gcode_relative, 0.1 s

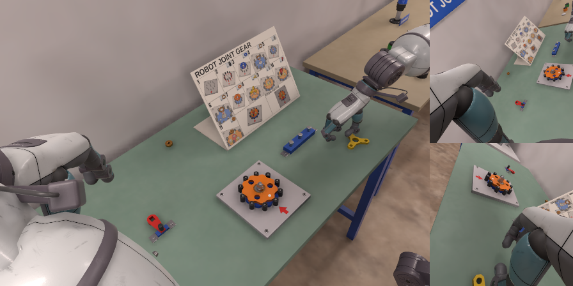R 515 -192 47, 0 0 -100, 66 75 0, 20, tips 24 29 133, 25 84 135, 9 54 93. L 669 560 479, 0 0 -100, -61 79 0, 119, tips 21 14 152, 30 -130 154, 6 -130 154. Base. Camera 380 645 820, 45 -56 -70, -83 -55 -9

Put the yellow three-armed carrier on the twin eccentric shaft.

T1 G91 G1 X-7.8 Y-14.4 Z-7.9 A0.2 B-0.2 C1.0 S19.1
T1 M100 (thumb) -0.9 3.5 0.0
